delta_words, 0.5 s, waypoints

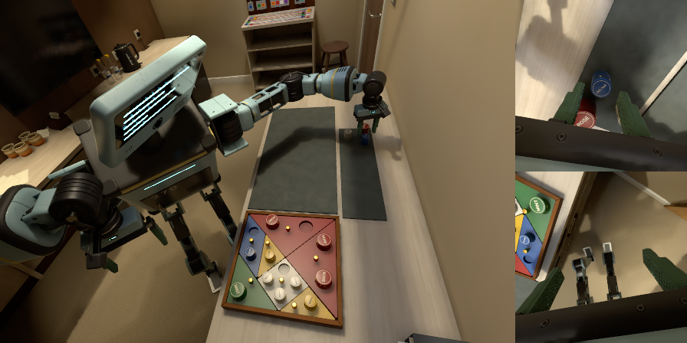R -369 494 271, 0 100 0, -87 0 -49, 110. L 339 692 846, 0 100 0, -100 0 -4, 47. Base. Camera 767, -12 70 70, 98 17 0

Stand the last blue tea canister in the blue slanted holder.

R right 0 L down 33 near 1 tipaway 0 close 1 B500500500
